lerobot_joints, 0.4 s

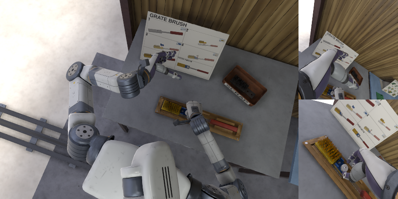R joints 14 32 -47 119 14 -70 29, 433 -83 59, 0 -1 -100, 90 44 0, 19, tips 15 23 124, 15 71 125, 7 43 72, -10 41 63, -22 39 57. L joints 53 37 -38 144 34 -94 139, 477 61 451, 44 -83 -35, -80 -54 27, 96, tips 15 12 123, 21 -106 124, 4 -106 125, -13 -107 122, -28 -104 102. Torso joints 838. Base. Camera 104 0 1300, 23 10 -97, 44 -90 1
{"right_j1.pos": 13.8, "right_j2.pos": 31.7, "right_j3.pos": -46.8, "right_j4.pos": 118.6, "right_j5.pos": 14.2, "right_j6.pos": -70.1, "right_j7.pos": 29.3, "right_grip.pos": 20, "right_thumb_x.pos": 14.9, "right_thumb_y.pos": 22.5, "right_thumb_z.pos": 124.0, "right_index_x.pos": 15.3, "right_index_y.pos": 70.5, "right_index_z.pos": 124.6, "right_middle_x.pos": 6.7, "right_middle_y.pos": 43.2, "right_middle_z.pos": 71.9, "right_ring_x.pos": -9.8, "right_ring_y.pos": 40.8, "right_ring_z.pos": 62.6, "right_little_x.pos": -21.8, "right_little_y.pos": 38.7, "right_little_z.pos": 57.1, "left_j1.pos": 53.1, "left_j2.pos": 36.6, "left_j3.pos": -38.2, "left_j4.pos": 143.9, "left_j5.pos": 34.2, "left_j6.pos": -94.3, "left_j7.pos": 138.6, "left_grip.pos": 100, "left_thumb_x.pos": 15.0, "left_thumb_y.pos": 12.0, "left_thumb_z.pos": 123.1, "left_index_x.pos": 21.1, "left_index_y.pos": -105.6, "left_index_z.pos": 124.2, "left_middle_x.pos": 4.0, "left_middle_y.pos": -106.2, "left_middle_z.pos": 125.3, "left_ring_x.pos": -12.6, "left_ring_y.pos": -106.9, "left_ring_z.pos": 121.5, "left_little_x.pos": -28.1, "left_little_y.pos": -104.4, "left_little_z.pos": 102.2, "t1.pos": 838.2, "forward.pos": 0.0, "left.pos": 0.0, "turn_left.pos": 0.0}

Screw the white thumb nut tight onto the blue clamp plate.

{"right_j1.pos": 33.3, "right_j2.pos": 41.6, "right_j3.pos": -59.7, "right_j4.pos": 106.8, "right_j5.pos": 65.4, "right_j6.pos": -55.7, "right_j7.pos": -28.3, "right_grip.pos": 22, "right_thumb_x.pos": 15.3, "right_thumb_y.pos": 21.6, "right_thumb_z.pos": 124.0, "right_index_x.pos": 15.3, "right_index_y.pos": 71.3, "right_index_z.pos": 125.1, "right_middle_x.pos": 6.2, "right_middle_y.pos": 43.1, "right_middle_z.pos": 73.4, "right_ring_x.pos": -9.8, "right_ring_y.pos": 40.8, "right_ring_z.pos": 65.8, "right_little_x.pos": -20.8, "right_little_y.pos": 38.9, "right_little_z.pos": 59.1, "left_j1.pos": 53.1, "left_j2.pos": 36.6, "left_j3.pos": -38.2, "left_j4.pos": 143.9, "left_j5.pos": 34.3, "left_j6.pos": -94.2, "left_j7.pos": 138.6, "left_grip.pos": 100, "left_thumb_x.pos": 15.0, "left_thumb_y.pos": 12.0, "left_thumb_z.pos": 123.1, "left_index_x.pos": 21.1, "left_index_y.pos": -105.6, "left_index_z.pos": 124.2, "left_middle_x.pos": 4.0, "left_middle_y.pos": -106.2, "left_middle_z.pos": 125.3, "left_ring_x.pos": -12.6, "left_ring_y.pos": -106.9, "left_ring_z.pos": 121.5, "left_little_x.pos": -28.2, "left_little_y.pos": -104.4, "left_little_z.pos": 102.2, "t1.pos": 838.1, "forward.pos": 0.0, "left.pos": 0.0, "turn_left.pos": 0.0}
